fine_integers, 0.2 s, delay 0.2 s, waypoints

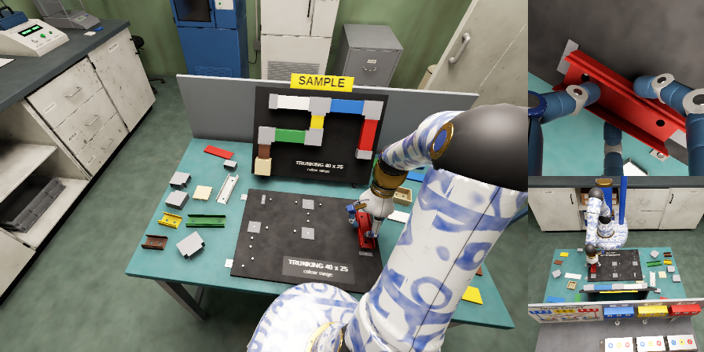R 403 -102 909, -19 -1 -98, 98 -1 -19, 38, tips 0 -24 144, 26 11 146, -26 11 146. Base. Camera 17 161 1553, 65 8 -76, 12 -99 0
40274,-10202,90916,-21308,-21195,2134,3751,0,-2432,14448,2593,1101,14595,-2557,1084,14569,0,0,0

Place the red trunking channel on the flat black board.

40241,-10233,90636,-21127,-21281,2148,2277,0,-2447,14450,1706,982,14333,-1702,978,14332,-11,-18,-2
